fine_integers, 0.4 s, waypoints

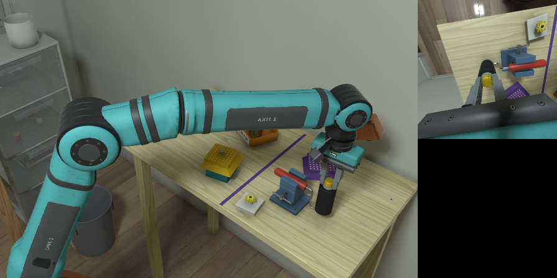R 804 -312 140, 0 1 -100, -32 95 1, 22. Camera 120 -799 902, 43 65 -62, 83 -56 -1
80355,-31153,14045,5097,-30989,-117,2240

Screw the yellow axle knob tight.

80413,-31164,14025,-10150,-29668,-2,1497
